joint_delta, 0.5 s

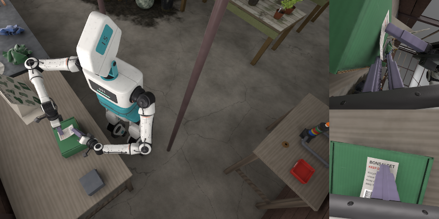R joints 83 59 -100 120 -110 66 -89, 431 -215 93, 21 12 -97, -42 -88 -21, 0. L joints 34 25 -67 92 118 -36 34, 366 -144 110, -7 -98 -20, 42 -21 88, 13. Torso joints 392. Base. Camera 543 572 1329, -48 -20 -85, -52 85 10

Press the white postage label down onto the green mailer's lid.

R495498496495495495501500 L497515496526493510513501 B500500500
